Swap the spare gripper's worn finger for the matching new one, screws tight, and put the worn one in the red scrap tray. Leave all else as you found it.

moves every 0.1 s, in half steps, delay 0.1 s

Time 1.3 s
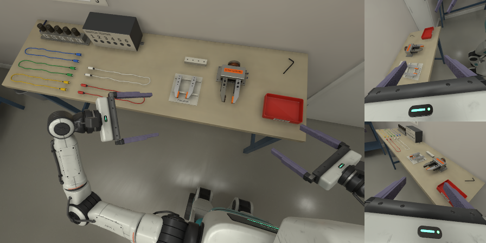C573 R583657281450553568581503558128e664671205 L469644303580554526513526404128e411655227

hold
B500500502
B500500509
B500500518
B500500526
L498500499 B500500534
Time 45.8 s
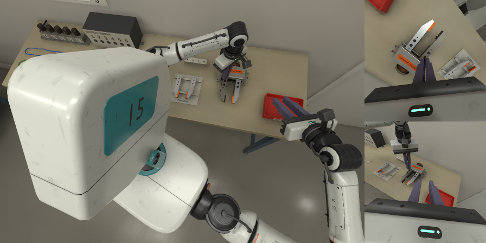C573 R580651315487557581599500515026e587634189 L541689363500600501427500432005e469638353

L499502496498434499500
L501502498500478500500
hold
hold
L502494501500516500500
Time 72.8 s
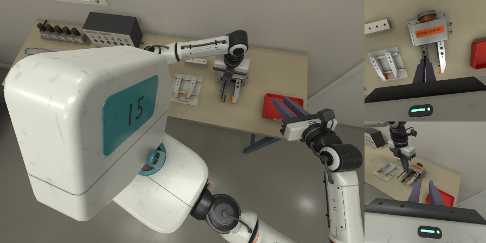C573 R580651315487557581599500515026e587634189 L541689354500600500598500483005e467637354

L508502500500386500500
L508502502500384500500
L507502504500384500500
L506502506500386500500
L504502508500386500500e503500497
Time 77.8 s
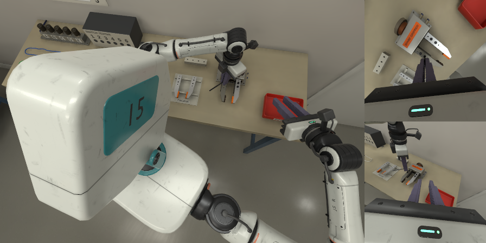C573 R580651315487557581599500515026e587634189 L540687355500600500549500413005e466634355

L503510499500456500500e503498499
L506504495500412500500e503494497
L508502494500394500500
L508502496500390500500
L509502499500390500500
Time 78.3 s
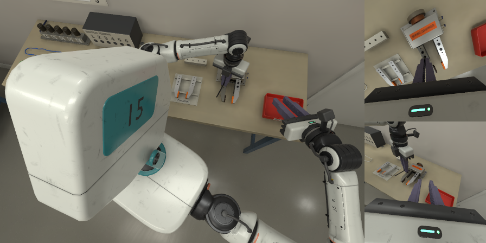C573 R580651315487557581599500515026e587634189 L541689354500600500595500468005e467635354

L509502499500392500500
L508502500501392498500
L508502502501392498500e504500499
L507502504498390499500e508498496
L506502506498390499500e506500494
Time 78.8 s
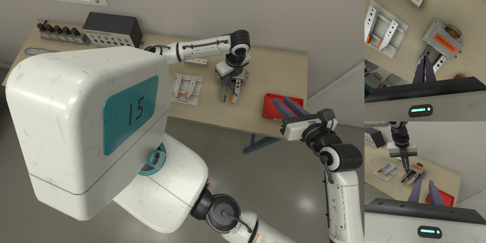C573 R580651315487557581599500515026e587634189 L543689355500600500581500558005e469636353

L505502506500392500500e505504497
L504502508500392500500
L502502507500390500500
L500502508500390500500
L498502508500392500500e497500503
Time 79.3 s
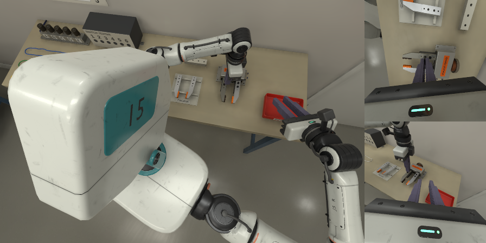C573 R580651315487557581599500515026e587634189 L544689357500600500489500599005e470637352

L496502507500392500500e495500503
L496502505500392500500e495504503
L494502505498390499500
L493502502498390499500
L493502502500392500500
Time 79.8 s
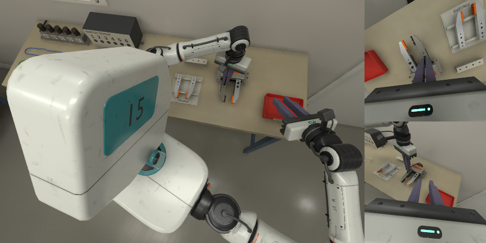C573 R580651315487557581599500515026e587634189 L542689358500600500408500539005e469637352

L492502500500392500500
L492502498500390500500e492506506
L493502496498390499500
L493502496498392499500
L495502494500392500500
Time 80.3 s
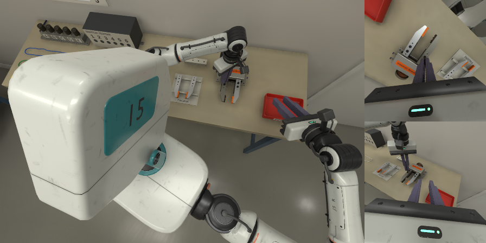C573 R580651315487557581599500515026e587634189 L540689358500600500421500439005e468640354

L496502492500398500500
L499502496500438500500
L501502498500480500500
hold
hold
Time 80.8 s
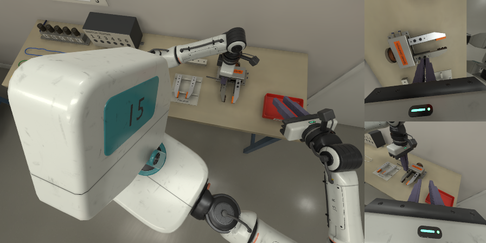C573 R580651315487557581599500515026e587634189 L539689357500600501469500405005e468643353

L500494500
L500486500e499488502
L497472501e497480503
R499500502 L490462505499502496500e486482512
R491506508 L474462515497506489500e456490533
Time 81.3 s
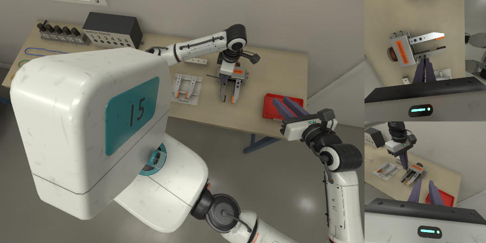C573 R580651315487557581599500515026e587635189 L539685357501600500468501405005e467640354

R480516517 L454464526497508482500e423492552
R462528534501502498500 L432470537500512473500e386510563
R447540549 L417474545504514468500
R436550558498502499500 L407476551510516468500
R431552560500504500500e529508576 L406476553516516467500
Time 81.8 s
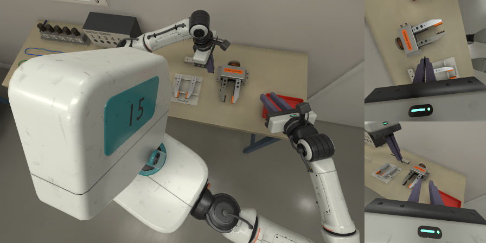C573 R568660326489558581599500514026e592637200 L519675368528596503459515410005e433644369

R430554562500504500500e526506586 L408476553520514469500
R430552562500504500500 L406474554526512470500
R430554562 L405474556534510473500
R432554563 L405472556537508476500
R444556554500504500500 L404472558541506481500
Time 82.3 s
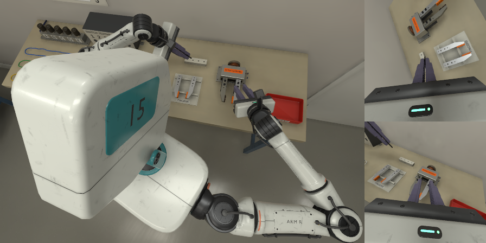C573 R550673342491558581599500511026e596641221 L496668382553582521458547423005e399650368

R455554543 L404472560545504485500
R474542530 L407472555545502489500
R489528515 L416474547542500494500
R496514505 L439480533530500497500
L462486522520500498500
